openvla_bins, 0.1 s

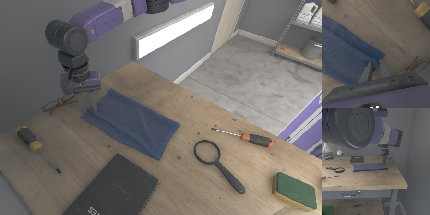R -259 2 635, -7 69 72, -96 14 -23, 24. Camera 499, 8 -69 -72

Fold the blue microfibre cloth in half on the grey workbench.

130 128 128 128 128 128 33
